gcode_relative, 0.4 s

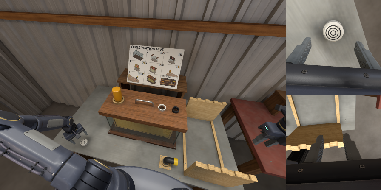R 361 -448 402, 0 0 -100, -1 -100 0, 36. L 282 551 99, 0 0 -100, -86 50 0, 81. Base. Camera 51 20 891, 69 16 -70, 23 -97 0

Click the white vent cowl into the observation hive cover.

T2 G91 G1 X-0.2 Y-0.3 Z-18.8
